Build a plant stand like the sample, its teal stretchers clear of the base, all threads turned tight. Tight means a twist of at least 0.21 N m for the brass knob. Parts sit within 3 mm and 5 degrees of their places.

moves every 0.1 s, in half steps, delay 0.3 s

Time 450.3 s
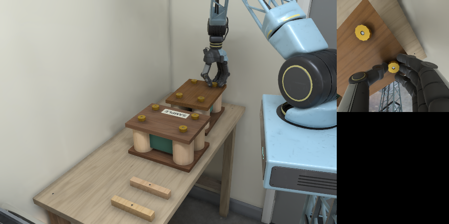C528 R551641609499600499597501523025t500476676i530519677m500525679r470517677e545494523

R502498499501600497500t500508497
R502498499500602500500t500511497i500498500m500492498r500499500
R502498499500602500500t500511496r500498500
R502498499499600498500
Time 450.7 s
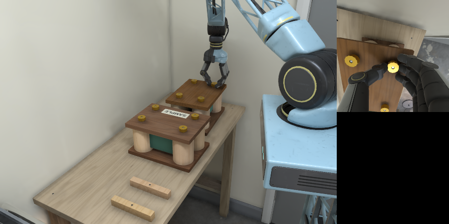C528 R551641609500600500588501452025t500475676i530521677m500524679r470518677e536498521

R503498498501598497500t500510497m500493498r500499500
R503496498502596499500t500508497i500501500m500493498
R502496496500596500500t500507498m500494498r500501500
R502498496500576500500
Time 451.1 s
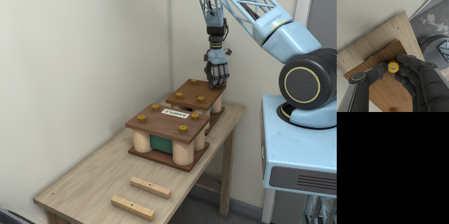C528 R551641609500600501526501404025t500476676i530519677m500524679r470517677e526503518

R502498496499540498500t500506498i500501500r500502500
hold
hold
Rt500508497
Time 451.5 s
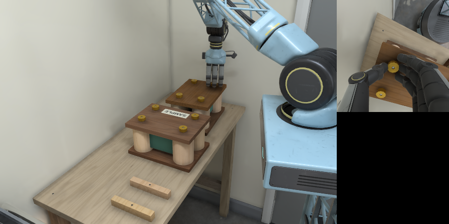C528 R551640609500600501484501401025t500476676i530520677m500524679r470518677e520507517

R501498497t500504499m500497499
R501498497500494500500t500501500m500500501
R502498499500490500500t500499500m500501500
R502498499500490500500t500499500i500501500r500501500
R502500499500472500500t500499499i500502500m500501499r500502500
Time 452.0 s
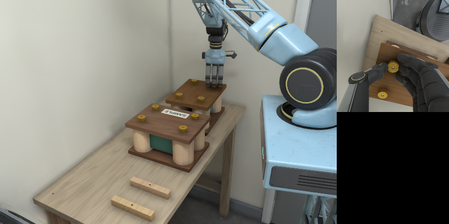C528 R551640609500600501484501401026t500475677i530520677m500525679r470519677e520508517

R500502500500440500500t500498500i500503500
R500500500498414501500t500494499i500506500m500505499r500506500
R500500500498404501500t500492500i500508501m500507500r500508501
R499500498498402501500t500493499m500505500r500508501
